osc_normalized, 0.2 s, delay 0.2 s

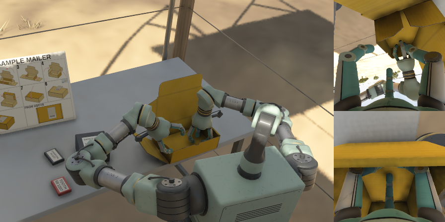R 566 -151 17, 1 0 -100, -93 37 -1, 32, tips 0 -24 146, 22 12 145, -21 12 146. L 487 17 122, 12 -66 -74, 93 34 -14, 77, tips 0 47 147, 40 -23 147, -40 -23 147. Base. Camera -678 631 1291, 71 -35 -62, -35 -93 12

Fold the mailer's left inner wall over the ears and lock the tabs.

[0.003, -0.001, -0.003, 0.000, 0.000, 0.000, 0.98, 0.000, -0.026, 0.011, 0.028, 0.014, 0.014, -0.029, 0.018, 0.013, 0.004, -0.001, -0.002, 0.000, 0.000, 0.000, -0.09, 0.000, 0.000, 0.000, 0.000, 0.000, 0.000, 0.000, 0.000, 0.000, 0.000, 0.000, 0.000]
